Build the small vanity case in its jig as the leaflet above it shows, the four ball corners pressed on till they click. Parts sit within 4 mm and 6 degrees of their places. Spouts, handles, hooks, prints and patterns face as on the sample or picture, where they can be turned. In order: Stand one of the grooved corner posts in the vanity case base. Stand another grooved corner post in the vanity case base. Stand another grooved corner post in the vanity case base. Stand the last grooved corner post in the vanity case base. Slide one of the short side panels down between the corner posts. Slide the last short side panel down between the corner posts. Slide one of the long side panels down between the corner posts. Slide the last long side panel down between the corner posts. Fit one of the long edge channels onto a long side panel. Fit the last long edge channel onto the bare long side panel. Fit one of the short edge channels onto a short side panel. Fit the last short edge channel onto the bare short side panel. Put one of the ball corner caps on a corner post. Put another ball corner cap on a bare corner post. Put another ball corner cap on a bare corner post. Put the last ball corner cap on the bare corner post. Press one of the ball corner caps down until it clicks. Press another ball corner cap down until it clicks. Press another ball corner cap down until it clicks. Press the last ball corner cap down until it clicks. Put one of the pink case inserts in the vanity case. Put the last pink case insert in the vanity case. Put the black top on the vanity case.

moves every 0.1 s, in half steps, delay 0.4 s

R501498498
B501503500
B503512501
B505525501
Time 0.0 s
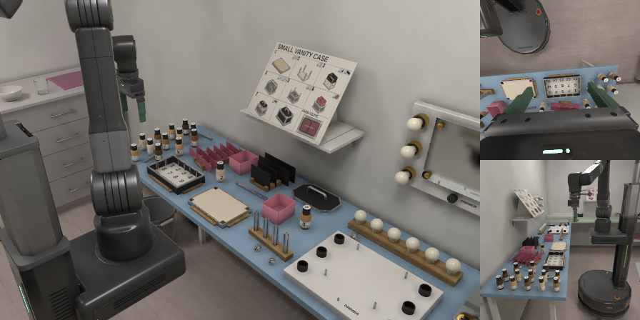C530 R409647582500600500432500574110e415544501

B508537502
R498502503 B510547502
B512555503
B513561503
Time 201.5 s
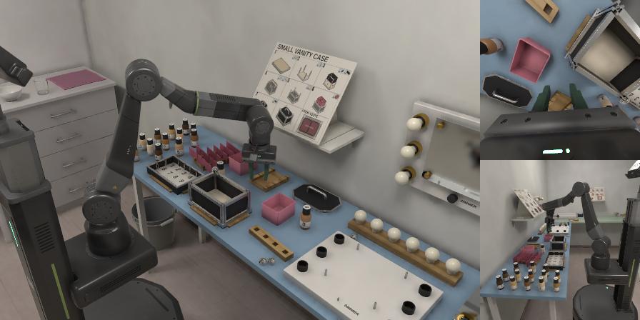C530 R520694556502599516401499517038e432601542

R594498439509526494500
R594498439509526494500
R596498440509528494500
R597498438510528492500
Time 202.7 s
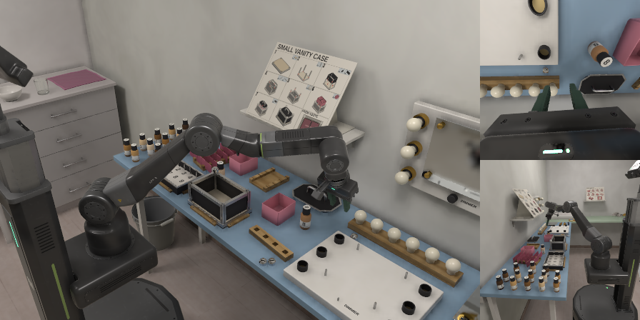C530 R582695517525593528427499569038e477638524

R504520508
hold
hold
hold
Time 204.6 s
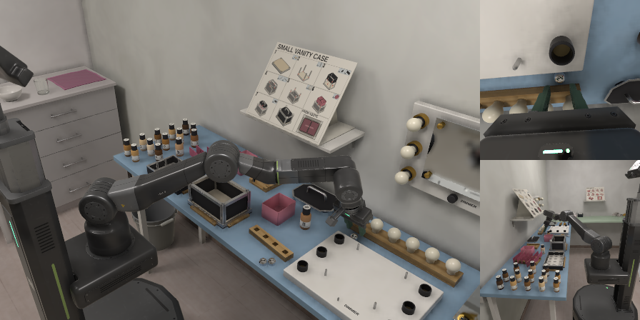C530 R595719518530591528432500573038e487657524

hold
hold
R498498499499500502462
hold
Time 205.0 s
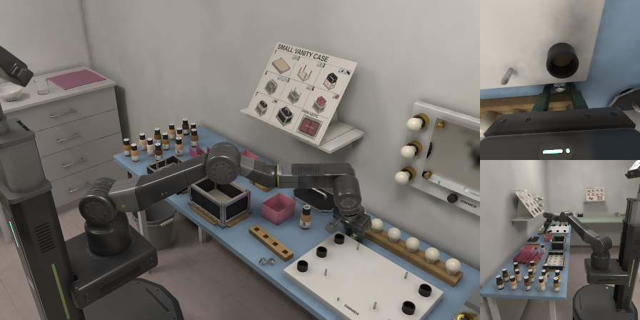C530 R595724518530591528432500573038e488658524

hold
hold
hold
hold
hold
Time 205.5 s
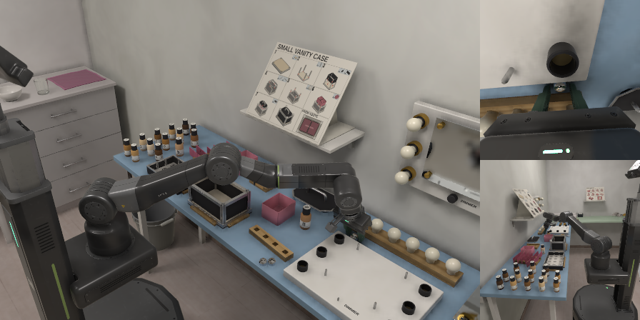C530 R596724518529592528432499573035e488659524

hold
R497478500
R496458499
R486438495
R476428493
R459416496
R441416505
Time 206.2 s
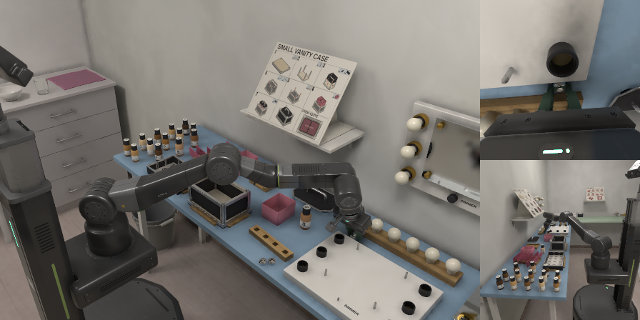C530 R595724518529592528432499573023e488659524

R423424517
R410438528
R404454536
R401468541
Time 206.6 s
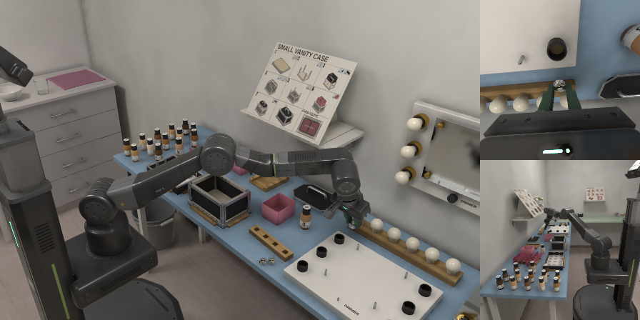C530 R591708517529592528432499573023e483648524

R399480547
R398488548
R400494550
R401496551
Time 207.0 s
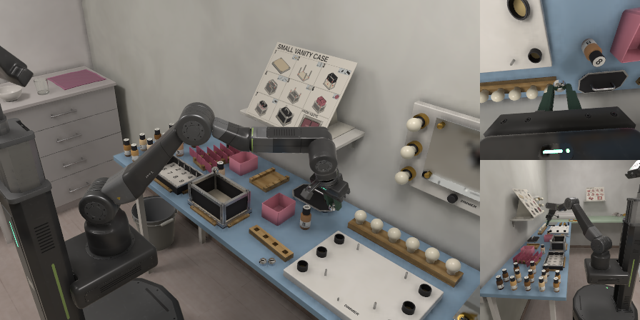C530 R576696521530591528432500574023e466625527

R400498552
R399498551
R400498552
R401498551
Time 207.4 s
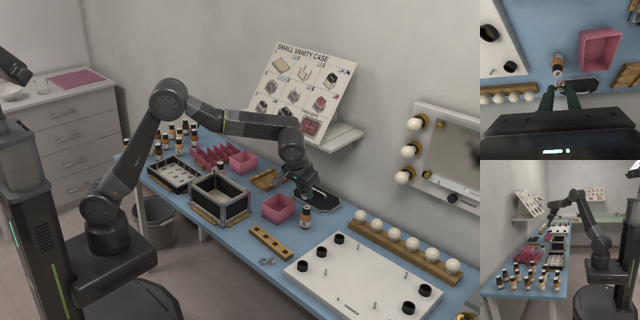C530 R552693533530591528432500573023e448609532

R405502549
R413502544
R434504535
R458504522
